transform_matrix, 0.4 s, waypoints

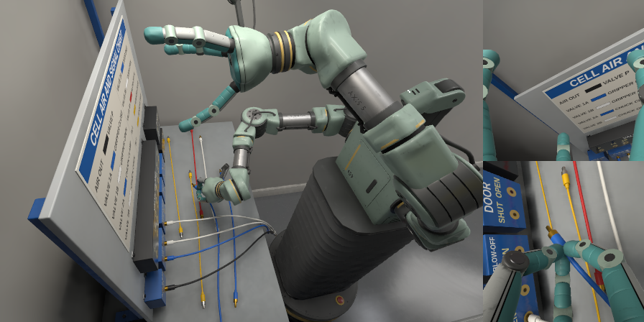R 619 -156 949, 44 -57 -69, -42 55 -72, 2, tips 0 -7 146, 10 3 146, -8 3 147. L 654 42 1536, 98 0 -17, 0 -100 0, 142, tips 0 82 147, 71 -41 147, -71 -41 147. Base. Camera 639 403 1732, -19 -65 -74, -98 20 8
right matrix: -0.791 -0.421 0.444 0.619 -0.612 0.552 -0.567 -0.156 -0.006 -0.720 -0.694 0.949; gripper: 0.002; thumb: 0.000 -0.007 0.146; index: 0.010 0.003 0.146; middle: -0.008 0.003 0.147
left matrix: 0.174 0.000 0.985 0.654 -0.003 -1.000 0.001 0.042 0.985 -0.003 -0.174 1.536; gripper: 0.142; thumb: 0.000 0.082 0.147; index: 0.071 -0.041 0.147; middle: -0.071 -0.041 0.147
base: 0.000 0.000 0.000

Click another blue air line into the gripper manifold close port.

right matrix: -0.420 -0.611 0.671 0.635 -0.907 0.288 -0.306 -0.130 -0.006 -0.738 -0.675 0.950; gripper: 0.000; thumb: 0.000 -0.004 0.144; index: 0.002 0.001 0.143; middle: 0.000 0.000 0.143
left matrix: 0.174 0.000 0.985 0.655 -0.002 -1.000 0.001 0.041 0.985 -0.002 -0.174 1.536
